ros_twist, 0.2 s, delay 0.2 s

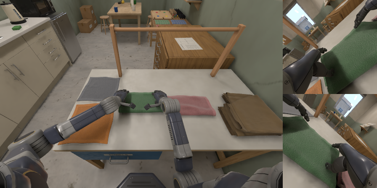R 558 -97 825, 21 3 -98, 97 14 21, 78, tips 15 37 124, 24 124 115, 4 135 117, -15 131 110, -34 117 93. L 566 112 824, 21 -3 -98, -97 14 -21, 82, tips 15 -37 124, 24 -130 110, 4 -137 116, -15 -131 110, -34 -117 93. Base. Head 0 48. Camera 111 1 1419, 67 0 -74, 0 -100 0

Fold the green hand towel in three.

right_twist: {linear: {x: -0.006, y: -0.002, z: 0.000}, angular: {x: 0.00, y: 0.00, z: 0.00}}
right_gripper: {position: 0.085}
right_thumb: {thumb_x: 0.000, thumb_y: 0.000, thumb_z: 0.000}
right_index: {index_x: 0.000, index_y: 0.000, index_z: 0.000}
right_middle: {middle_x: 0.000, middle_y: 0.000, middle_z: 0.000}
right_ring: {ring_x: 0.000, ring_y: 0.000, ring_z: 0.000}
right_little: {little_x: 0.000, little_y: 0.000, little_z: 0.000}
left_twist: {linear: {x: -0.013, y: -0.002, z: -0.003}, angular: {x: 0.00, y: 0.00, z: 0.00}}
left_gripper: {position: 0.082}
left_thumb: {thumb_x: 0.000, thumb_y: 0.000, thumb_z: 0.000}
left_index: {index_x: 0.000, index_y: 0.000, index_z: 0.000}
left_middle: {middle_x: 0.000, middle_y: 0.000, middle_z: 0.000}
left_ring: {ring_x: 0.000, ring_y: 0.000, ring_z: 0.000}
left_little: {little_x: 0.000, little_y: 0.000, little_z: 0.000}
cmd_vel: {linear: {x: 0.000, y: 0.000}, angular: {z: 0.00}}
head: {pan: 0.00, tilt: 0.00}
